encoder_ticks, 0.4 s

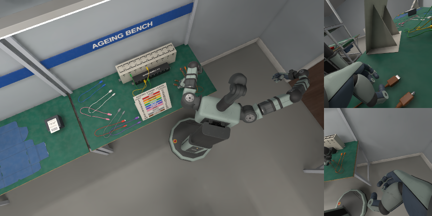R joints 140 49 -14 64 -35 -80 7, 447 -433 1146, -53 60 -60, 82 18 -54, 10, tips 14 23 91, 14 55 91, 6 37 62, -8 34 56. L joints 88 4 22 72 64 -41 153, 377 299 826, 4 44 -90, 100 -9 0, 10, tips 14 -23 90, 14 -56 91, 5 -37 63, -8 -34 56. Torso joints 827. Base. Camera -414 322 2523, 30 4 -95, 22 -97 2
3644,2602,1888,2773,1645,1137,2127,10,14,23,91,14,55,91,6,37,62,-8,34,56,3052,2093,2295,2869,2772,1584,3783,10,14,-23,90,14,-56,91,5,-37,63,-8,-34,56,827,0,0,2048

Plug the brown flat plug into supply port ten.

3644,2603,1888,2772,1645,1136,2127,10,14,22,91,14,55,91,6,36,62,-8,34,56,2991,2084,2269,2784,2754,1562,3769,10,14,-24,90,14,-56,91,6,-37,62,-8,-34,56,827,0,0,2048
